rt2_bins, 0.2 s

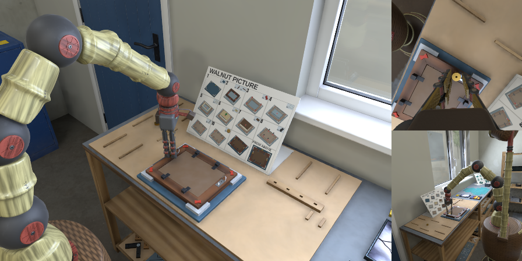R 581 49 855, 0 0 -100, 85 53 0, 28. Camera -37 -628 1597, 61 54 -58, 66 -75 -2

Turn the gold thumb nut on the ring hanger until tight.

0 128 128 128 127 128 212 224
